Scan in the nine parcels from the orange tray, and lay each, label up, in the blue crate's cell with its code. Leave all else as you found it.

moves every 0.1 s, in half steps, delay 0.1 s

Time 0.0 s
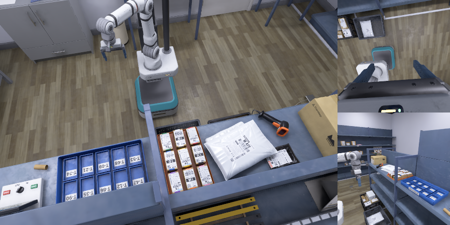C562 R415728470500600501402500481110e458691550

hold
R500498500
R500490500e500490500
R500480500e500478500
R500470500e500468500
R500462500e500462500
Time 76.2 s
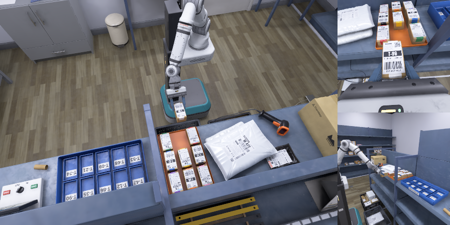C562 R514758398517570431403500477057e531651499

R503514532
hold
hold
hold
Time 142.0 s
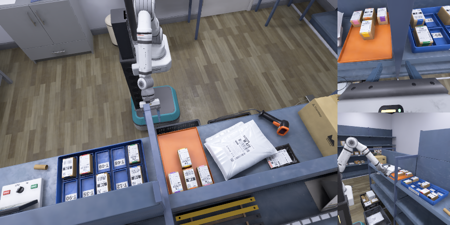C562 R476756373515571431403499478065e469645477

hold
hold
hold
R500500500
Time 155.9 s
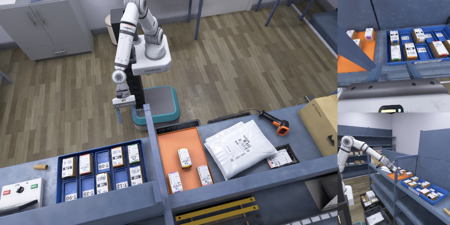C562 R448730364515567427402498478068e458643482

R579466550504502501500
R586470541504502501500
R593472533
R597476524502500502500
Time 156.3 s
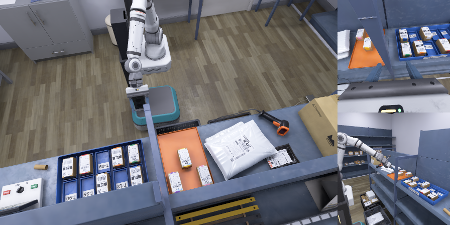C562 R465723374513570429402498479068e466637496

R598480516500502502500
R594484507500502502500
R591490497
R587498486500500500500
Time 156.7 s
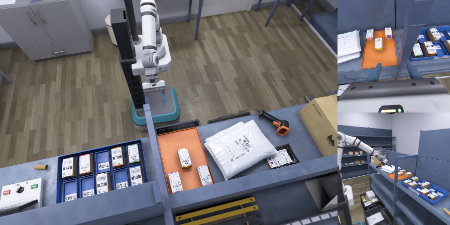C562 R485719377511570429402496480068e472635501

R583504472498502500500
R574512455
R563522439
R546530423498500500500
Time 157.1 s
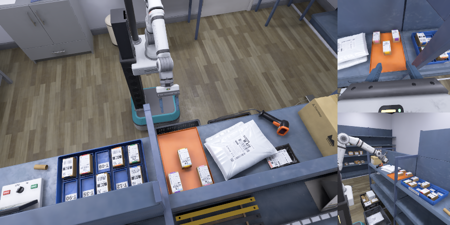C562 R502721370510570429402495481068e478637495

R532536414
R520540412498500500500
R508540414
R499536419498500500500
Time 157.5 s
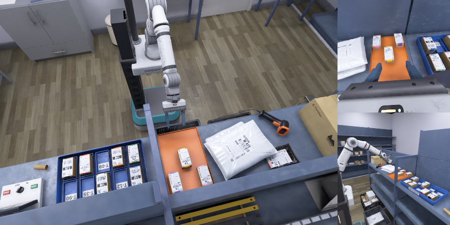C562 R508729352510569428402495481068e483645478

R495534424
R494532428
R492532428498500498500
R491532431
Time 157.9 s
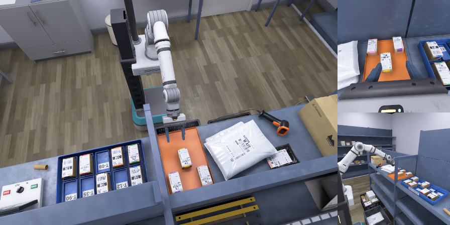C562 R508736336510569428402495481068e485656463

R491532433498500500500
R491530435
R492528439498500500500
R491528443
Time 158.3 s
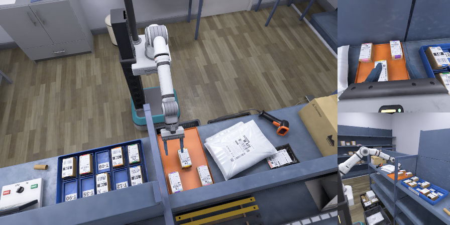C562 R506743321510568427402494481068e485668451

R489526447
R490526449498500500500
R492524453
R494518466
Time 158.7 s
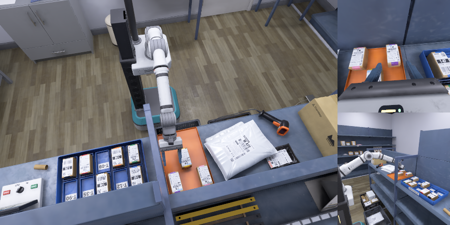C562 R504749310510568427402494481068e484681442

R497506484
hold
hold
R500502500
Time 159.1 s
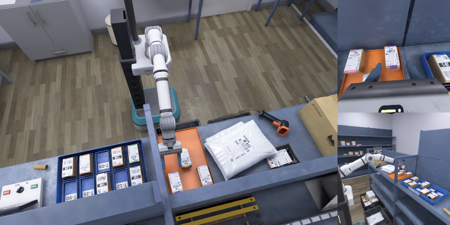C562 R503750307510567427402494481068e484687439

hold
hold
R498500500
hold
hold
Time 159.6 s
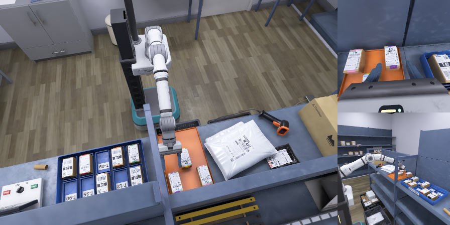C562 R503751307510567427402494481068e484687439

hold
R503514491500498498500
R507530483499498496500
R508544476501496496500
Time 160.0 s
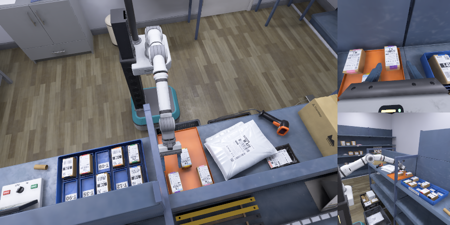C562 R503752306511567427402495481068e484688439

R510546474499496496500
R508546474499496496500
R508546474499494496500
R507538479501496496500
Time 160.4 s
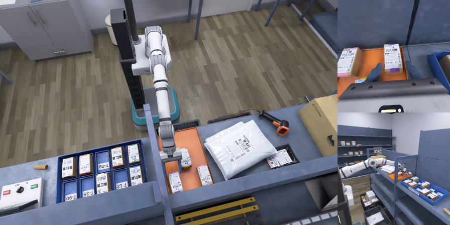C562 R505762300515567427403498478068e484700434

R506526485499498496500
R505512493500498498500
R502506498
hold
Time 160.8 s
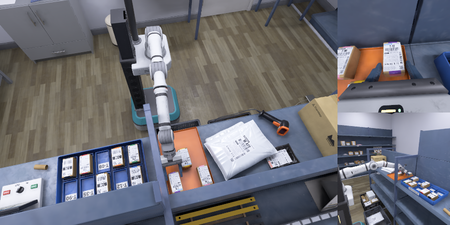C562 R506767298518567428403500476068e484710431

R500502500
R500500500500500500495
hold
hold
